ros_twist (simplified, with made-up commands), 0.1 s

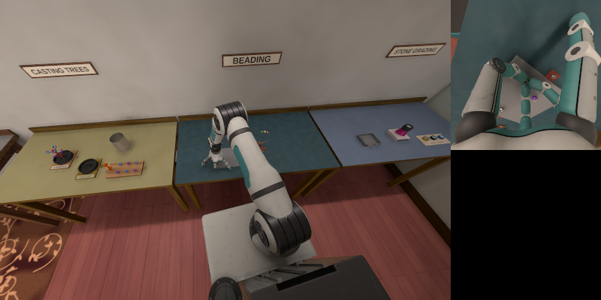R 601 84 812, 0 0 -100, 93 -37 0, 9, tips 0 -11 132, 97 -31 142, 8 10 132, -8 10 132, -99 -32 140. Camera 15 170 1799, 56 -14 -81, -24 -97 0

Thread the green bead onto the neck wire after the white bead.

twist: {linear: {x: 0.018, y: -0.077, z: 0.178}, angular: {x: 0.00, y: 0.00, z: 0.00}}
gripper: {position: 0.000}
thumb: {thumb_x: 0.000, thumb_y: 0.000, thumb_z: 0.000}
index: {index_x: 0.000, index_y: 0.000, index_z: 0.000}
middle: {middle_x: 0.000, middle_y: 0.000, middle_z: 0.000}
ring: {ring_x: 0.000, ring_y: 0.000, ring_z: 0.000}
little: {little_x: 0.000, little_y: 0.000, little_z: 0.000}
